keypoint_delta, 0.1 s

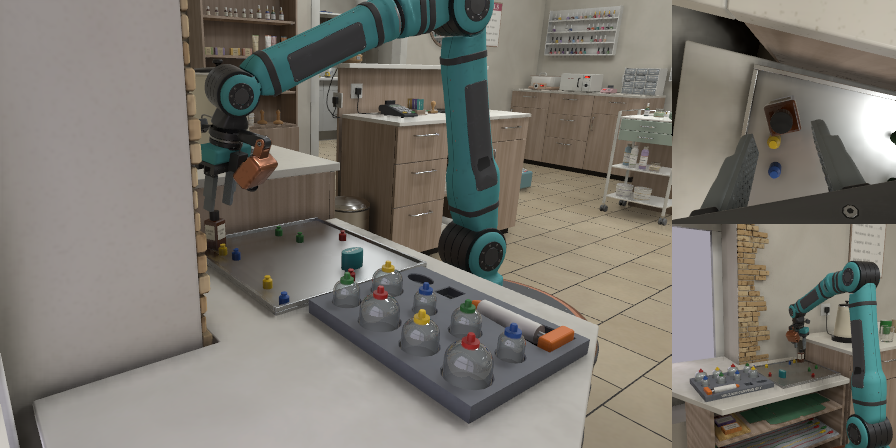R -232 268 992, -18 98 9, 46 0 89, 47. Camera 1096, 1 30 95, 100 -2 0

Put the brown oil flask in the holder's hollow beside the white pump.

R495526502501500499498500501
